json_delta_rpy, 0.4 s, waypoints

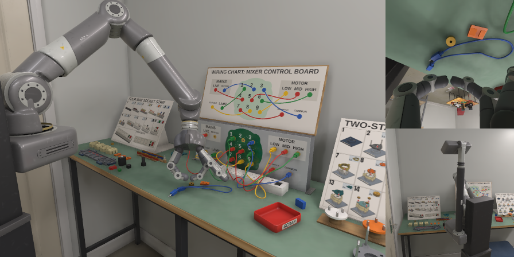R 335 -383 53, -36 -14 -92, 30 -95 3, 3, tips 0 -15 157, 30 125 157, 0 11 160, -30 121 160. Base. Camera -404 -715 416, 90 39 -22, 39 -92 -1

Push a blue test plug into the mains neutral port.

{"arm": {"position": {"x": -7.9, "y": 42.2, "z": -5.5}, "rotation": {"roll": -0.8, "pitch": -1.8, "yaw": -24.8}, "grip": 0.11, "thumb": {"thumb_x": 0.0, "thumb_y": -6.1, "thumb_z": 0.6}, "index": {"index_x": 0.0, "index_y": -0.3, "index_z": 0.3}, "middle": {"middle_x": 0.0, "middle_y": 6.9, "middle_z": 0.4}, "ring": {"ring_x": 0.0, "ring_y": 3.3, "ring_z": -2.8}}, "base": {"forward": 0.1, "left": 0.0, "turn_left": 0.0}}
